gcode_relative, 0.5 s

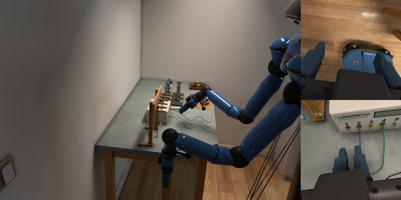R 612 -416 102, 69 13 -71, 18 -98 0, 15. L 571 285 58, 0 0 -100, 0 -100 0, 94. Base. Camera 409 1351 888, 22 -90 -37, -97 -25 3

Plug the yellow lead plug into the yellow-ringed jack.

T1 G91 G1 X43.4 Y89.7 Z-25.1 A-1.2 B6.4 C-8.3 S15.3
